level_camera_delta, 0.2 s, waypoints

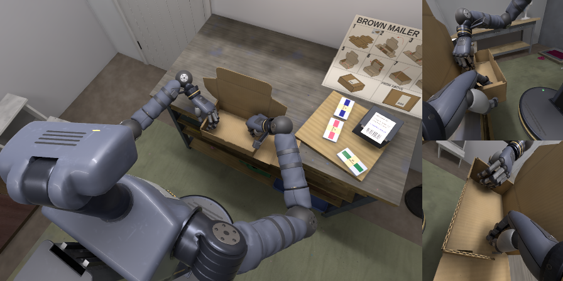R 89 905 447, 1 100 1, -66 0 75, 0, tips 10 41 124, 20 44 123, 4 53 125, -13 51 121, -28 52 109. L -121 886 489, -8 87 -50, -89 16 42, 17, tips 14 -39 123, 20 -64 124, 4 -77 125, -13 -73 121, -27 -80 110. Base. Camera 1722, -10 90 42, 99 11 0

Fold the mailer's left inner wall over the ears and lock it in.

R501517500498500501500t507516494i500496499m500495498r500498499l500500500 L504514499496499503486t502492497i500498500m500500500r500501500l500499500 B500500500
